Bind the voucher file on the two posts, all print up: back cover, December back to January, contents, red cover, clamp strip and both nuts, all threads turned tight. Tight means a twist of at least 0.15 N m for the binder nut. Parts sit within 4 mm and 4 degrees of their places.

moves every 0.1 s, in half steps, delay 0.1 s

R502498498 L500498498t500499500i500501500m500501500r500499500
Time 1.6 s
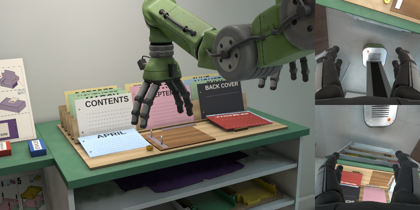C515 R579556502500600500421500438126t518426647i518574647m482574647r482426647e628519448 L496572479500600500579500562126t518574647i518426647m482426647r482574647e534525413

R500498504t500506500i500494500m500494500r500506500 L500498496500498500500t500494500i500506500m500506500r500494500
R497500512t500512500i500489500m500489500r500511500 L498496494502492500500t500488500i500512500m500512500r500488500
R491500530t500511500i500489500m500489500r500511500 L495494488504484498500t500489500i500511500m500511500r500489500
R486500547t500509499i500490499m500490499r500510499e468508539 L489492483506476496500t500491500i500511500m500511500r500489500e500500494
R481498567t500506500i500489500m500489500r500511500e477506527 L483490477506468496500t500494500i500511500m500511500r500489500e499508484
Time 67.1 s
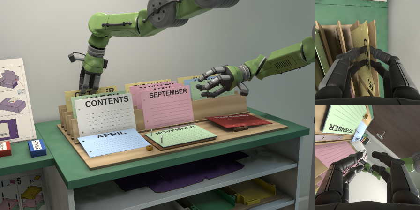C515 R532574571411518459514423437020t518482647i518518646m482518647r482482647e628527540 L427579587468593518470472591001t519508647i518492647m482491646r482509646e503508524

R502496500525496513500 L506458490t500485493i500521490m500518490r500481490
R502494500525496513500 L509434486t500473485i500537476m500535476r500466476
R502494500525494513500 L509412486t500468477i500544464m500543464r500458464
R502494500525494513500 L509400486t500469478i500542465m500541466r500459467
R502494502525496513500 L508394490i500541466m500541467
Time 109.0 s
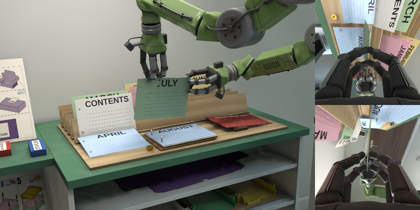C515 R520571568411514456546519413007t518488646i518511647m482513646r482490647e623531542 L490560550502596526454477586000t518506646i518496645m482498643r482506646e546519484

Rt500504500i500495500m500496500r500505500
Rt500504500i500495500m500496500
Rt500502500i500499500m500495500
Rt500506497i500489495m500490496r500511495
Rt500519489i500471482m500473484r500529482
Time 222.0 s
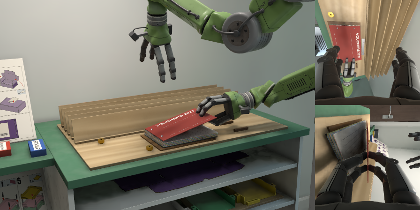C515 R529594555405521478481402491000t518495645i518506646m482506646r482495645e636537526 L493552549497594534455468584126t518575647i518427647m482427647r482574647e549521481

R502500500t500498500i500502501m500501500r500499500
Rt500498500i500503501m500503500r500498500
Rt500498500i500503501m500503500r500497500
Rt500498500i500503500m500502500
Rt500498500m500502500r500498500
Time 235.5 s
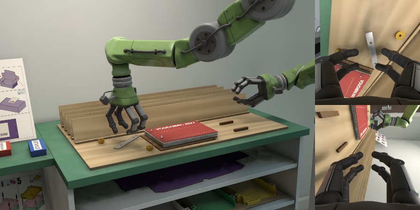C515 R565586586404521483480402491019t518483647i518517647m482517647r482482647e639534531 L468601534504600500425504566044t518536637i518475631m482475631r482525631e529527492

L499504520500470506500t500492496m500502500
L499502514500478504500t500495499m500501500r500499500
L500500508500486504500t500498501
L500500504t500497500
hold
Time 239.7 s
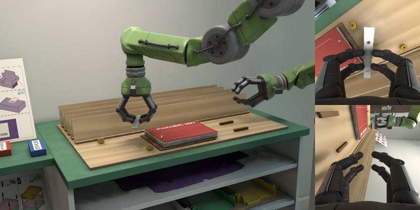C515 R565586586404521483480402491019t518483647i518517647m482517647r482482647e639534531 L477594537500600500400500504013t518516630i518486630m482486630r482515631e537529490

L532500494500460500500
L530500493500460500500
L530500493500460498500
L530500493500462498500
L524516493500470500500
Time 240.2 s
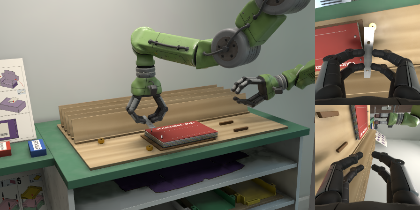C515 R565586586404521483480402491019t518483647i518517647m482517647r482482647e639534531 L485594535500600500405500468013t518516630i518486630m482486630r482515631e543531486

L516530495500480500500
L508536496500490500500
L504530500
L500518500
hold
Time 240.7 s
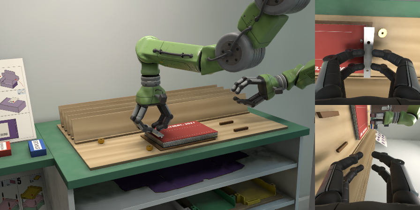C515 R565586586404521483480402491019t518483647i518517647m482517647r482482647e639534531 L488601535500600500410500456013t518516630i518486630m482486630r482515631e545533484

hold
hold
L510498500500498500500
L516498505
L520498507
L518498507
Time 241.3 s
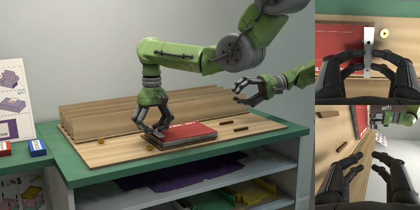C515 R565586586404521483480402491019t518483647i518517647m482517647r482482647e639534531 L489602535500600499410500456013t518516630i518486630m482486630r482515631e546533484

L512502503
L504504500
L500506500
L500506500
L502508498
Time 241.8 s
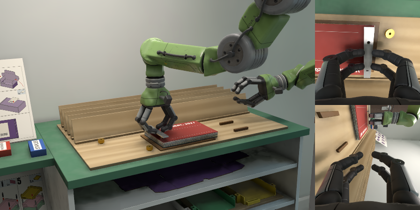C515 R565586586404521483480402491019t518483647i518517647m482517647r482482647e639534531 L491602537500600499410500456013t518516630i518486630m482486630r482515631e546534483

L502506498
L500504498
L500502498
L502502498
hold
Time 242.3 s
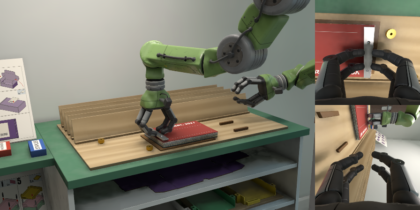C515 R565586586404521483480402491019t518483647i518517647m482517647r482482647e639534531 L491604537500600500410500456013t518516630i518486630m482486630r482515631e546534484

L502502498
hold
hold
hold
Lt500498499i500504498m500504498r500495498
Lt500500501i500501500m500501500r500499500
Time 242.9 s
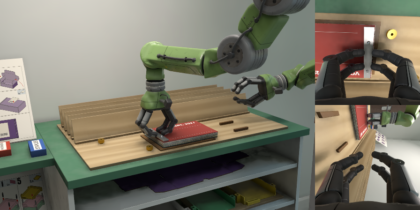C515 R565586586404521483480402491019t518483647i518517647m482517647r482482647e639534531 L491605537500600500410500456013t518516630i518486630m482486630r482515631e546534483

Lt500501500i500499500m500499500r500501500
Lt500502500i500498500m500498500r500502500
Lt500503500i500497500m500497500r500503500
Lt500506500i500492500m500493500r500506500
Lm500493500r500506500
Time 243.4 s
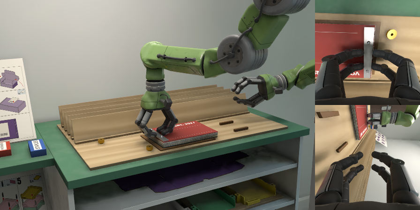C515 R565586586404521483480402491019t518483647i518517647m482517647r482482647e639534531 L491605536500600500410500456018t518518631i518484631m482484631r482518631e546534483

hold
Li500497500
hold
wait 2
L500494498
L500486498
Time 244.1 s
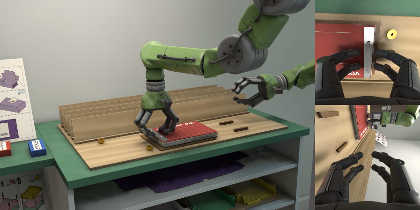C515 R565586586404521483480402491019t518483647i518517647m482517647r482482647e639534531 L491605537500600500410500456029t518523630i518477631m482478631r482523631e546534483

L500472498
L502458498
L502456500
L502466500
L500478500
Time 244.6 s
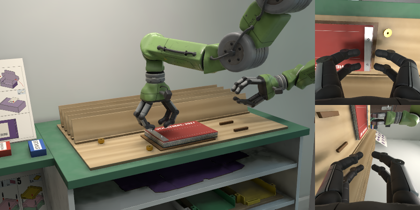C515 R565586586404521483480402491019t518483647i518517647m482517647r482482647e639534531 L491598536500600500410500456030t518523630i518477631m482478631r482523631e547533483

hold
hold
hold
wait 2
Lt500506506i500494506m500494506r500506505
Lt500519514i500479515m500478515r500521514
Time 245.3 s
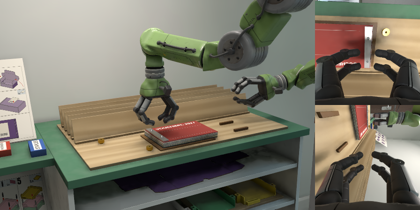C515 R565586586404521483480402491019t518483647i518517647m482517647r482482647e639534531 L491595537500600500410500456030t518523630i518477631m482478631r482523631e547532483

Lt500537516i500461516m500460516r500539516
Lt500541510i500458509m500457509r500543509
Lt500527502
Lt500515498i500486498m500486498r500514498
Lm500496499
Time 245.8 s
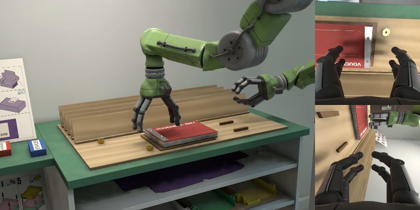C515 R565586586404521483480402491019t518483647i518517647m482517647r482482647e639534531 L491595537500600500410500456121t519568648i518430648m482430648r482570647e547532483

hold
L500498498500498500500t500495500i500503500m500502500r500497500
L498498496500486500500t500487500i500509500m500508500r500491500
L496498494500472500500t500487500i500512500m500512500r500488500
L492498490500456500500t500491500i500512500m500511500r500488500
